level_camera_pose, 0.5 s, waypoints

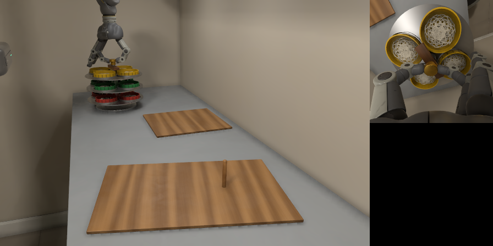R -332 222 1480, 0 100 0, -99 0 11, 26, tips 0 -27 157, 30 99 175, 0 22 160, -30 106 171. Base. Camera 434, 0 33 94, 100 1 0
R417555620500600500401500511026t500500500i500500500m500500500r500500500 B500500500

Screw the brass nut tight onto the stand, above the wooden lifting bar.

R417556620499600500447500585012t500507497m500489495r500502499
